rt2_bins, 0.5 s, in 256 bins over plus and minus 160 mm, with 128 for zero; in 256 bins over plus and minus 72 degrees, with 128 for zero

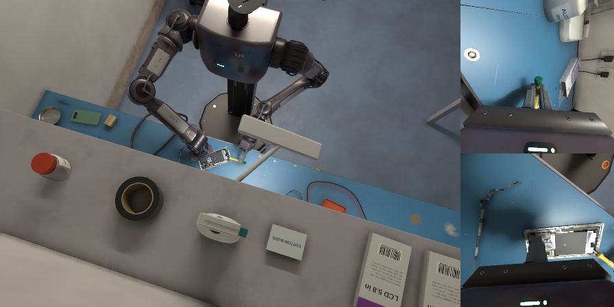R 443 -47 23, 0 0 -100, -60 80 0, 0. L 399 137 35, 79 -11 -61, 57 -25 78, 8. Base. Camera 781 200 1459, -27 -8 -96, -30 95 0

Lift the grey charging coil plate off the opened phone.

0 120 143 138 128 131 87 166 128 128 128 128 128 128 255 128 128 128
